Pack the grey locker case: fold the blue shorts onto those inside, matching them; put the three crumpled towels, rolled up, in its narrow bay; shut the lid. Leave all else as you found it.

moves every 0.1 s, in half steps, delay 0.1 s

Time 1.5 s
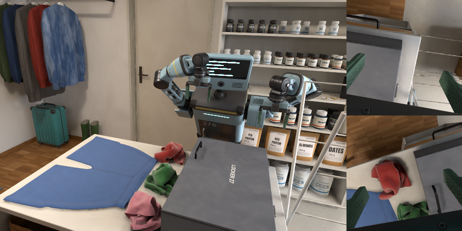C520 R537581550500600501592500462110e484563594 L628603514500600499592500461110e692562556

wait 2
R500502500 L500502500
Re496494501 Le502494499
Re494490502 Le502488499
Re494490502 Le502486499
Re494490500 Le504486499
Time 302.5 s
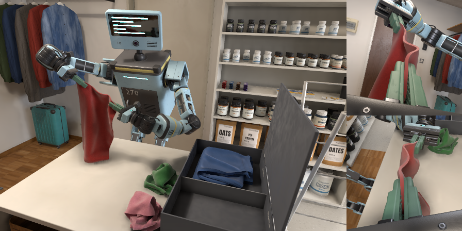C520 R394561526578562500505494400003e331541600 L422581521413464533535500594004e528618551

R491510490501526485500e471512528 L503492482496498493500
R491510490501526485500e473512528 L503492482498498492500
R491510490503526484500e474516530 L500490481498498492500
R490512489503524484500e477518526 L500492481497498490500
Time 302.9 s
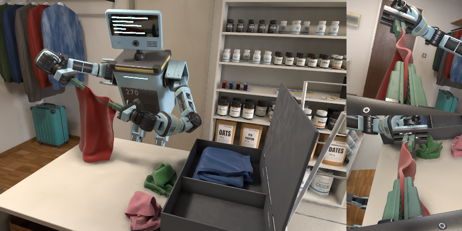C520 R392563524584552485485496401003e324545607 L423580517411470533535500594004e528614548

R491510486501524485500 L501490479497498490500
R491512486498516482500 L501494479497498490500
R491508486495508478500 L499490477494498489500
R490512482493504477500 L496490474496500489500
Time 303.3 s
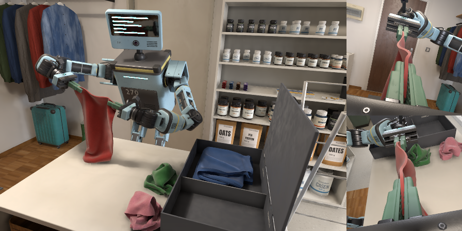C520 R390566521586542472469500405003e320550611 L423578513408477533534499594004e529608545

R489514478492502475500 L497490472496500489500
R488514477492500475500 L496492470496498487500
R490514476493500477500 L496490468496498487500
R489516474493502477500 L496488468496498487500
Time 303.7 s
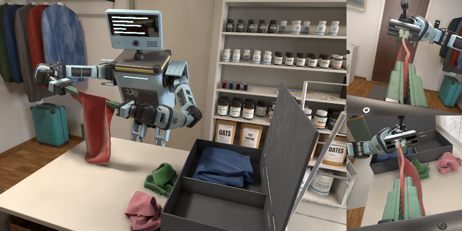C520 R387568517592524469468500405003e319560610 L422576507406487533533499594004e527602541

R487516473493502477500 L496488468496498487500
R487516473493500477500 L495490466496498489500
R487516475493500479500 L496490468497500490500
R491510484496502487500 L498494480498500492500
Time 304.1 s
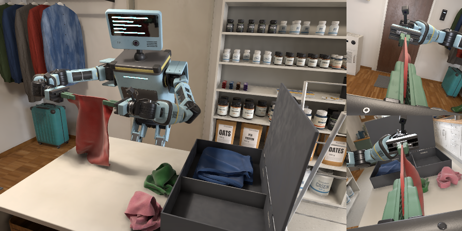C520 R385572511595506468468500405003e321570606 L421574499405497532532499595004e523594537

R496502495
hold
R498500501500500500500
hold
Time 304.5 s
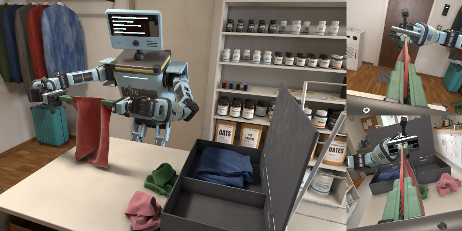C520 R384573509595500467467500405003e323573604 L420573497405501532532499595004e521591535

R498500501 L501500497
hold
hold
hold
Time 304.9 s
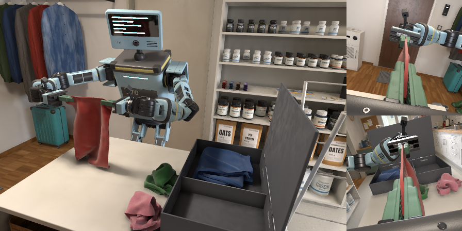C520 R384573509595500468468500405003e323573604 L420573497405501532532499595004e521591535

hold
hold
hold
hold
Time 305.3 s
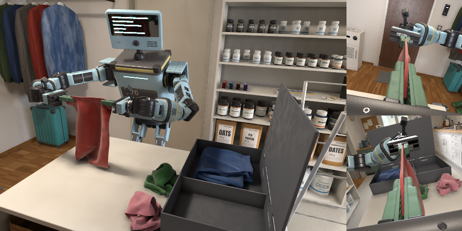C520 R384573509595500468468500405003e323573604 L420573497405501532532499595004e521591535

hold
hold
hold
hold
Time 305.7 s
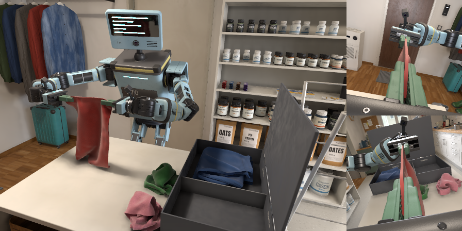C520 R384573509595500468468500405003e323573604 L420573497405501532532499595004e521591535

hold
hold
hold
hold
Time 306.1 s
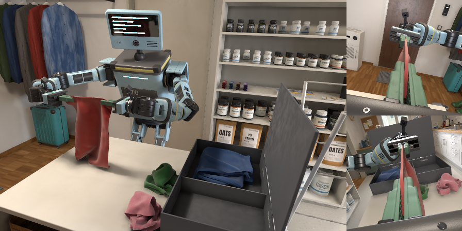C520 R384573509595500468468500405003e323573604 L420573497405501532532499595004e521591535

hold
hold
hold
hold
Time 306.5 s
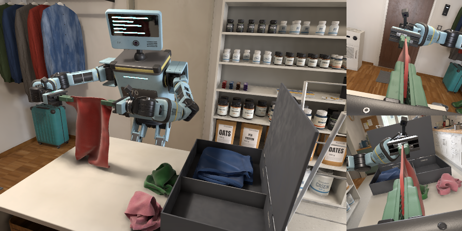C520 R384573509595500468468500405003e323573604 L420573497405501532532499595004e521591535

hold
hold
hold
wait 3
R500502500513500496500 L504502499514500498500
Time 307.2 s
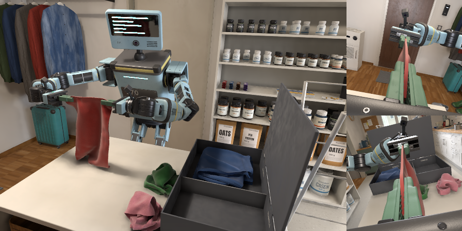C520 R384573509595500468468500405003e323573604 L420573497405501532532499595004e521591535

R500502500529500491500 L503506497529500493500
R500504500536500488500e498486501 L501508497535500491500
R498506501536500488500 L502506499535500491500
R499506503536500488500 L502506499535500491500
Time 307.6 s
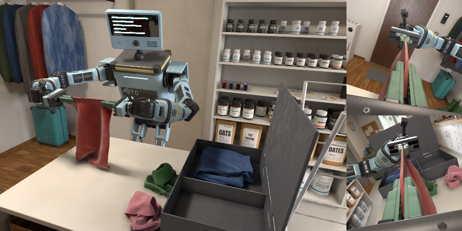C520 R384574509595500468469521407003e323572604 L420574496405500532532479592004e522591535

R501506502536502488500 L500506500534500489500
R500506500534502489500 L500506500534500489500e508488499
R500506500534500489500 L500504500536500488500
R502506499534500489500 L500506500534500489500
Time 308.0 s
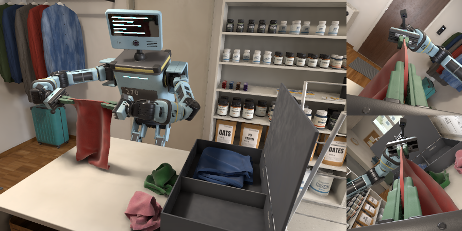C520 R384575509595500467471548417003e323571604 L420575497405499532528453583004e523590535

R502508499536500488500 L498510501534500489500
R500506500535500486500 L498506501534500489500
R500506500534500487500 L500506500534500489500
R502508499534500489500 L500506500534502489500
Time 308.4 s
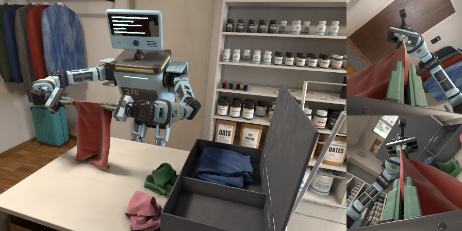C520 R384577509595500468477570433003e323570604 L420577497405500532523430568004e524588535

R502506499534500489500 L498506501535502491500
R502506499536500488500e501488497 L498506501535500491500
R500506500536500488500 L500508500536500488500
R501506502534500489500 L500506500534500489500
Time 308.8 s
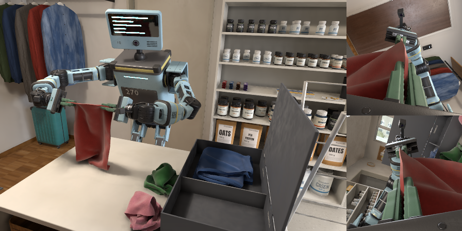C520 R385578509595500468484587454003e323569603 L420578497405499532517413547004e524588535

R501506502534500489500 L500504500534500489500
R500506500536500488500 L500506500534500489500
R500506500536500488500 L500506500534500489500
R500508500534500489500 L500508500534502489500
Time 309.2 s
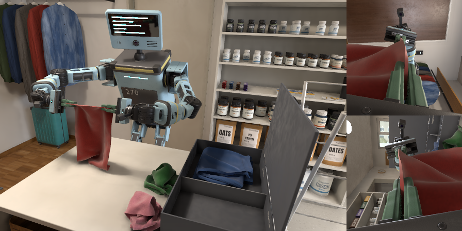C520 R385579509595500468492597478003e323567603 L420580497405499532508403522004e525587535

R500506500534500487500 L500506500534502489500
R500506500536500488500e503490495 L500506500534500489500
R500508500536500488500 L500506500534500489500
R500506500534500489500 L500506500534500489500
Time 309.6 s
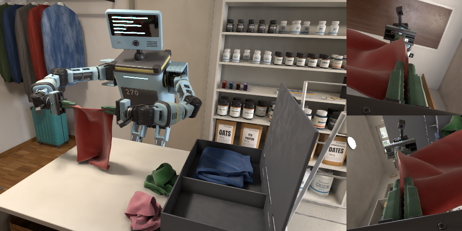C520 R385581509595500468501600505003e324566603 L420581497405499532499400496004e525586535

R500506500534500489500 L500506500534500489500
R500506500534500489500 L500506500534500489500
R500506500536500488500 L500506500536502488500
R500506500536500488500 L499506498534502489500
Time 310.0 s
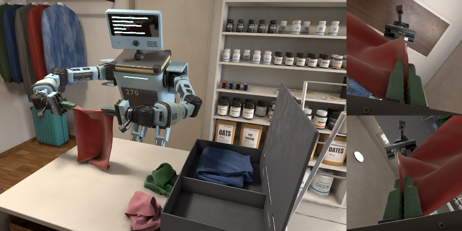C520 R385582509595500468510595530003e324565602 L420582497405499532490405470004e526585535

R500506500534500489500e503490497 L499506498534500489500
R500506500534500489500 L500508500534500489500
R500506500534500489500 L500506500534500489500
R500508500534502489500 L500506500534500489500e503488497
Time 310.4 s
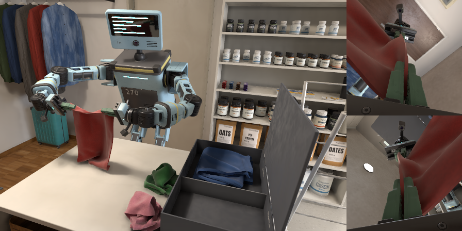C520 R385584509595500468518582554003e325564601 L420584497405500532482417446004e526584534

R500506500536502488500 L500506500534500489500
R500506500536500488500 L500506500534500489500
R500506500534500489500 L500506500534500489500
R500508500534500489500 L502506499534500489500
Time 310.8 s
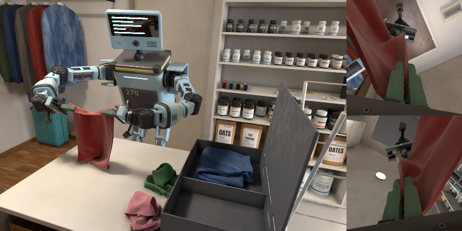C520 R385585509595500468525563573003e325563601 L420585497405500532476436427004e526582534

R500508500534500487500e505492496 L502506499535502491500
R500506500534500487500 L500506500535502491500
R500506500536500488500 L498508501534500489500
R500506500536500488500 L500508500534500489500
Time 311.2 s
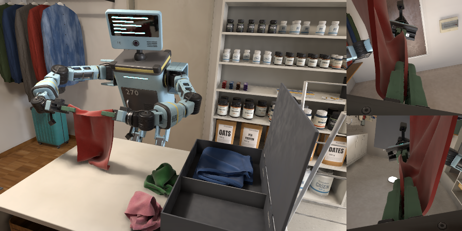C520 R385587509595500468530540587003e326562600 L420587497405499532471460413004e526581534

R501506502534500489500 L500506500534500489500
R501508502534500489500 L500506500534500489500
R500506500536500488500 L500506500536500488500
R499506498536500488500 L500506500534502489500
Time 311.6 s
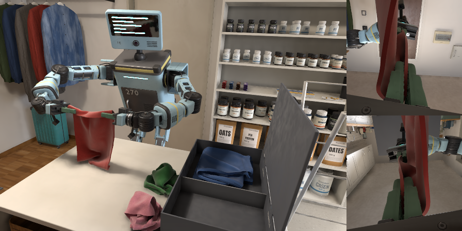C520 R385588509595500468532513594003e326561600 L420588497405499532469487406004e526580534

R500506500534500489500 L500506500534502489500
R500506500534500489500 L500506500534500489500
R500506500534500489500 L500506500534500489500
R500508500534500489500 L500508500534500489500
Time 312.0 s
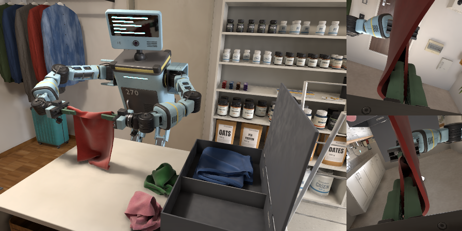C520 R385589509595500468532485594003e327561599 L420589497405500532468515406004e526579533

R500506500534500489500 L499506498534500489500
R500506500536500488500 L500506500534500489500
R500506500536500488500 L500506500535500491500
R500506500534500487500 L500508500534500489500
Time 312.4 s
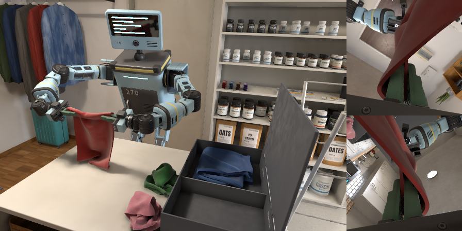C520 R385591509595501468529458586003e328560598 L420591497405500532471541414004e526578533

R500506500534500487500e500508500 L500506500534502489500
R500508500534500489500e497514503 L500506500534502489500
R498506501536500488500 L500508500534500489500
R500506500536500488500 L500506500534500489500
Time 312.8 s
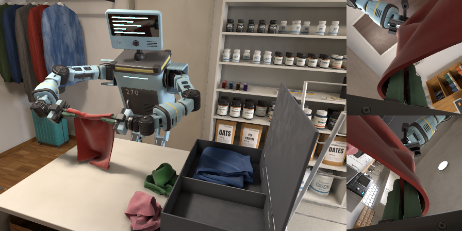C520 R385592509595500468524435572003e328562598 L420592497405500532475565428004e525577533

R502506499534500489500 L500506500534500489500
R500508500534500489500 L500504500535500491500e495488497
R498506501532500489500e497508503 L500506500533500491500
R500502500521500493500 L500504500521500493500
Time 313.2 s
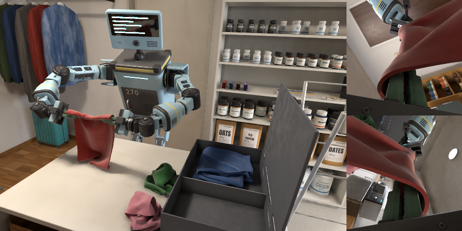C520 R385594509595500468518417553003e329562597 L420594497405499532482583447004e525575533

hold
hold
hold
hold
hold
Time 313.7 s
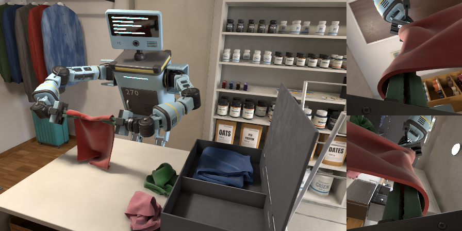C520 R385594509595500468516413548003e328563597 L420594497405499532484586453004e525575532

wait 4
R494502481509500489500 L492500484514502504500
R488504464518500477500 L487500466528504508500
R489506461523500474500 L485502461532504508500
R491502467523498474500 L487500466532502506500
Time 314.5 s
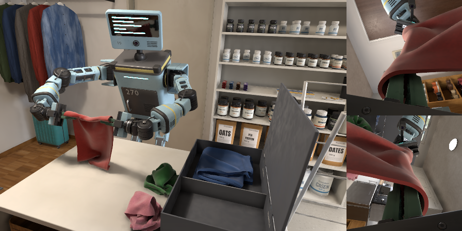C520 R384594505595494468509410542003e331567594 L418594493406494533481590462004e519577532

R494500477524496475500 L489498478531502505500
R496500480524496477500 L492498484533504504500
R497500484527496481500 L494498487532506502500
R499502490528496482500 L495502491533506498500
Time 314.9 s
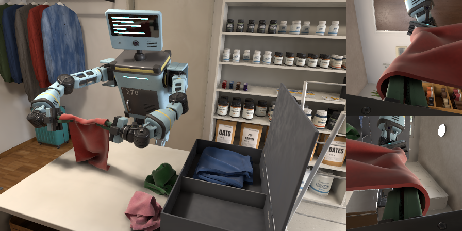C520 R382594499593483469491404525003e339575588 L416594488407483532477596486004e508582532

R502506499529494486500 L497508499532506494500
R504512507530494488500 L500514506530506490500
R507524515530494488500 L503524516530506490500
R507536523530494490500 L507536523530506490500
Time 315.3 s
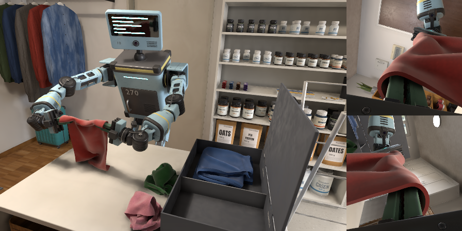C520 R382596499593479468479402503003e341577587 L415596487408479532482598510004e505584533

R511540532532492489500 L510540530530508490500
R512534538530492490500 L512536536530508490500
R514524542527494491500e473486521 L516528541527506491500
R517516545523494494500 L517520545522504491500
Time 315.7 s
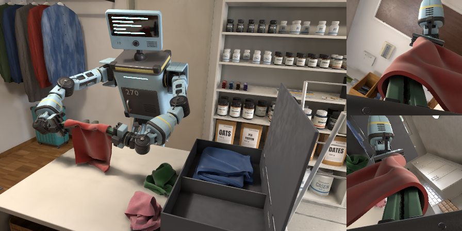C520 R384604505593479468472406480003e336579591 L417603494408479532490594533004e512586533

R518512549520494496500 L516516548518504492500
R517514551518496496500 L516516549516504492500
R516510549518496496500 L516512549516504491500
R516512549518496496500 L518512549514504491500
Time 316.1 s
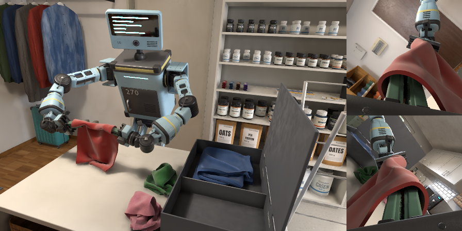C520 R388607515593481468469412464003e329575597 L421607504407480531497588547004e524586534

R516514549516496499500 L517516547515504493500
R516516548518496498500 L516520548516504491500
R517518545518496498500e485488518 L515520546516504491500
R516522548518496498500e487490517 L515522546516504491500
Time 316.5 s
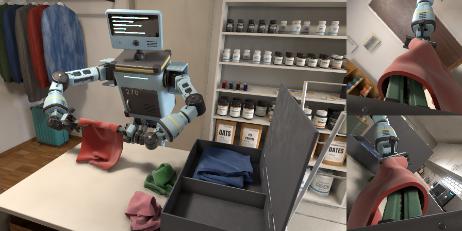C520 R392610526593483468469418452003e324572603 L425610515407483532504582557004e532583536

R515522546519496500500e487494517 L514524544515504489500
R514524544519496500500e487496517 L516524541513502487500
R514526544519498500500e489496516 L514528544513502487500
R514526544520498502500 L516528543513502487500
